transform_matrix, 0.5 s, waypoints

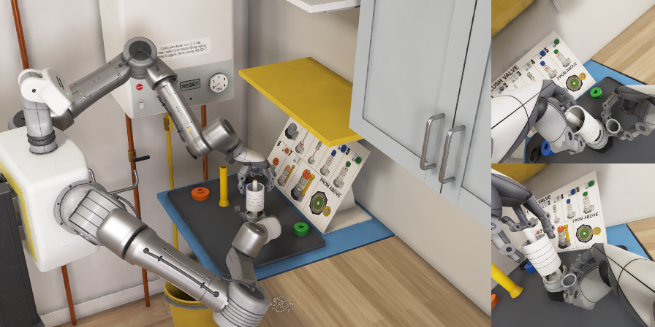R 618 -130 52, 13 80 -59, 99 -16 0, 26, tips 15 29 134, 25 70 135, 7 71 135, -11 47 60. L 651 -78 148, 0 -1 -100, -96 27 0, 65, tips 12 -10 134, 26 -91 136, 7 -91 136, -11 -43 71. Base. Camera -330 -1413 1224, 50 70 -51, 82 -58 0
right matrix: 0.097 0.987 0.130 0.618 0.578 -0.162 0.800 -0.130 0.811 -0.002 -0.586 0.052; gripper: 0.026; thumb: 0.015 0.029 0.134; index: 0.025 0.070 0.135; middle: 0.007 0.071 0.135; ring: -0.011 0.047 0.060
left matrix: -0.271 -0.963 -0.003 0.651 -0.962 0.271 -0.011 -0.078 0.011 0.000 -1.000 0.148; gripper: 0.065; thumb: 0.012 -0.010 0.134; index: 0.026 -0.091 0.136; middle: 0.007 -0.091 0.136; ring: -0.011 -0.043 0.071
base: 0.000 0.000 0.000

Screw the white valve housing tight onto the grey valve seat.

right matrix: 0.097 0.987 0.130 0.618 0.577 -0.162 0.800 -0.130 0.811 -0.002 -0.585 0.052; gripper: 0.011; thumb: 0.013 0.045 0.130; index: 0.025 0.063 0.134; middle: 0.006 0.062 0.131; ring: -0.011 0.046 0.060
left matrix: 0.748 -0.664 0.003 0.651 -0.664 -0.748 -0.003 -0.078 0.004 0.000 -1.000 0.148; thumb: 0.011 -0.010 0.134; middle: 0.007 -0.092 0.136
